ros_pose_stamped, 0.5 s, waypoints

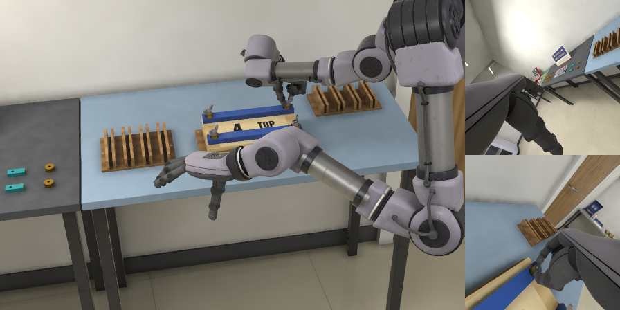R 446 -357 119, 0 -1 -100, -56 -83 1, 7, tips 11 31 124, 22 62 125, 5 43 72, -11 40 64, -27 38 58. L 433 342 310, 41 23 -89, -91 21 -36, 96, tips 15 12 123, 26 -105 124, 5 -106 125, -16 -106 122, -40 -102 103. Base. Camera -85 1400 1264, 30 -75 -59, -94 -35 -3
right_pose: {position: {x: 0.4461, y: -0.3567, z: 0.1187}, orientation: {x: 0.956, y: -0.294, z: 0.000, w: 0.004}}
right_gripper: {position: 0.0070}
right_thumb: {thumb_x: 0.0107, thumb_y: 0.0305, thumb_z: 0.1241}
right_index: {index_x: 0.0217, index_y: 0.0616, index_z: 0.1254}
right_middle: {middle_x: 0.0050, middle_y: 0.0435, middle_z: 0.0721}
right_ring: {ring_x: -0.0114, ring_y: 0.0403, ring_z: 0.0641}
right_little: {little_x: -0.0271, little_y: 0.0376, little_z: 0.0575}
left_pose: {position: {x: 0.4331, y: 0.3420, z: 0.3102}, orientation: {x: -0.626, y: 0.742, z: -0.046, w: 0.235}}
left_gripper: {position: 0.0960}
left_thumb: {thumb_x: 0.0150, thumb_y: 0.0120, thumb_z: 0.1231}
left_index: {index_x: 0.0259, index_y: -0.1054, index_z: 0.1244}
left_middle: {middle_x: 0.0050, middle_y: -0.1062, middle_z: 0.1253}
left_ring: {ring_x: -0.0161, ring_y: -0.1063, ring_z: 0.1217}
left_little: {little_x: -0.0397, little_y: -0.1020, little_z: 0.1032}
base: {forward: 0.0000, left: 0.0000, turn_left: 0.000}

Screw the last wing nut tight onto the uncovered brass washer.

right_pose: {position: {x: 0.4456, y: -0.3534, z: 0.1196}, orientation: {x: 0.808, y: -0.589, z: -0.002, w: 0.002}}
right_gripper: {position: 0.0000}
right_thumb: {thumb_x: 0.0151, thumb_y: 0.0355, thumb_z: 0.1238}
right_index: {index_x: 0.0217, index_y: 0.0583, index_z: 0.1244}
right_middle: {middle_x: 0.0050, middle_y: 0.0435, middle_z: 0.0682}
right_ring: {ring_x: -0.0114, ring_y: 0.0408, ring_z: 0.0602}
right_little: {little_x: -0.0271, little_y: 0.0385, little_z: 0.0542}
left_pose: {position: {x: 0.4322, y: 0.3421, z: 0.3098}, orientation: {x: -0.626, y: 0.743, z: -0.046, w: 0.235}}
base: {forward: 0.0001, left: 0.0001, turn_left: 0.000}
